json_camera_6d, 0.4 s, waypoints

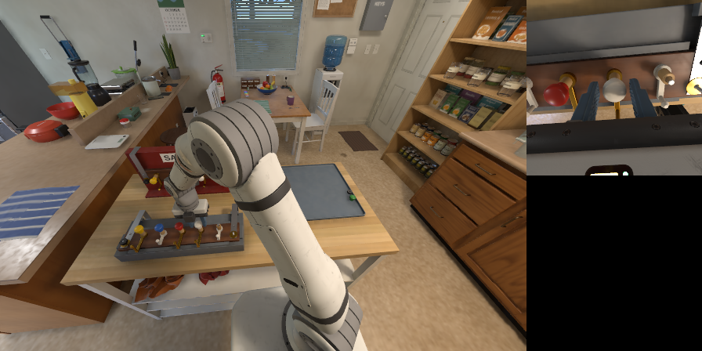R -255 188 688, 0 73 68, 100 -6 7, 39. Base. Camera 731, 0 -73 -68
{"arm": {"position": [-0.255, 0.188, 0.688], "rotation": [-0.088, -0.679, 0.729, 0.996, -0.058, 0.066], "gripper": 0.039}, "base": [0.000, 0.000, 0.000]}

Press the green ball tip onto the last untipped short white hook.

{"arm": {"position": [-0.252, 0.170, 0.673], "rotation": [-0.093, -0.678, 0.729, 0.996, -0.062, 0.069], "gripper": 0.039}, "base": [0.000, 0.000, 0.000]}
